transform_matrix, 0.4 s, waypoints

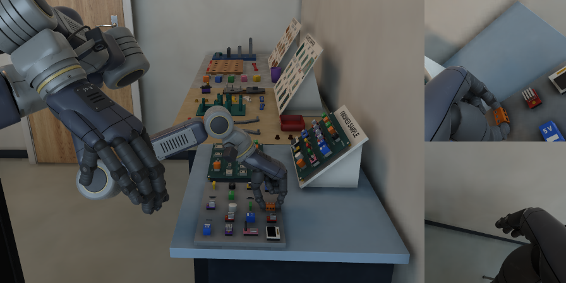R 369 -292 1098, 0 0 -100, 94 -34 0, 96, tips 15 -12 123, 21 106 124, 4 106 125, -13 107 122, -28 104 102. L 573 139 828, 5 -1 -100, -100 -4 -5, 10, tips 15 -28 125, 15 -62 126, 6 -44 74, -10 -40 66, -21 -39 59. Base. Camera 546 -759 1355, -11 92 -38, 99 11 -3
right matrix: 0.342 0.940 -0.002 0.369 0.940 -0.342 -0.001 -0.292 -0.001 -0.001 -1.000 1.098; gripper: 0.096; thumb: 0.015 -0.012 0.123; index: 0.021 0.106 0.124; middle: 0.004 0.106 0.125; ring: -0.013 0.107 0.122; little: -0.028 0.104 0.102
left matrix: 0.043 -0.998 0.048 0.573 -0.999 -0.044 -0.005 0.139 0.007 -0.048 -0.999 0.828; gripper: 0.010; thumb: 0.015 -0.028 0.125; index: 0.015 -0.062 0.126; middle: 0.006 -0.044 0.074; ring: -0.010 -0.040 0.066; little: -0.021 -0.039 0.059
base: 0.000 0.000 0.000

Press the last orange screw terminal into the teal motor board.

right matrix: 0.337 0.941 -0.002 0.370 0.941 -0.337 0.000 -0.291 -0.001 -0.001 -1.000 1.098
left matrix: 0.035 -0.998 0.042 0.573 -0.999 -0.035 -0.001 0.139 0.003 -0.042 -0.999 0.837; gripper: 0.000; thumb: 0.016 -0.041 0.120; index: 0.017 -0.050 0.121; middle: 0.007 -0.044 0.070; ring: -0.010 -0.040 0.062; little: -0.020 -0.039 0.055
